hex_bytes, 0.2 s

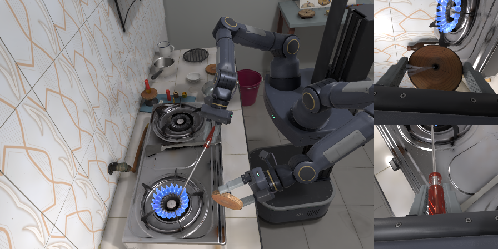R 7 736 688, -33 78 -54, -86 0 52, 25. L 49 705 415, -93 35 -13, 35 94 2, 92. Base. Camera 932, -8 69 72, 99 11 0

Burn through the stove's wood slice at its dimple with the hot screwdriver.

800800800800800800FF980080080080080080040E800800800
